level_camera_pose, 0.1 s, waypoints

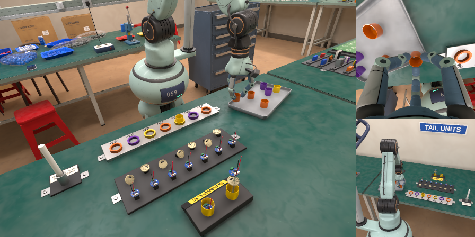R 195 379 680, 1 100 0, -98 1 17, 25, tips 0 -20 147, 18 10 147, -17 11 147. Base. Camera 439, -5 57 82, 100 9 0
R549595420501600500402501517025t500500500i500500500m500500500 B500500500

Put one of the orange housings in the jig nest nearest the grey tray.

R530594415500600500407500463010t500503499i496497498m504498498 B500499500
